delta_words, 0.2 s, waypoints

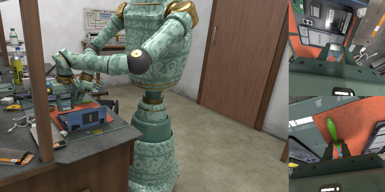R -321 431 1009, -30 92 -24, 61 -1 -79, 26. L -313 379 821, -7 99 9, -81 -1 -59, 45. Base. Camera 450, 2 35 94, 100 -6 0

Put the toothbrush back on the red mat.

R left 2 up 19 away 1 tipright 1 open 18 L right 4 down 15 near 6 tipnear 5 cw 1 tipright 4 close 5 B500500500
